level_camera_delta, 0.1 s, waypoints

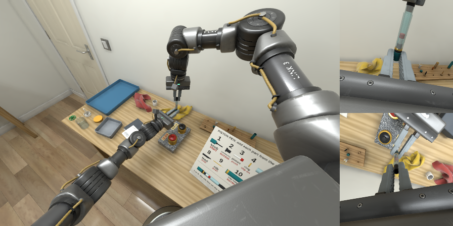R 37 458 517, 0 100 1, -100 0 -1, 10. L 35 555 517, 70 0 71, 71 0 -70, 12. Base. Head -20 48. Camera 749, 0 74 67, 100 0 0

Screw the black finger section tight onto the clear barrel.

R500500500500500500509 L500500499500501499488 B500500500 E502500
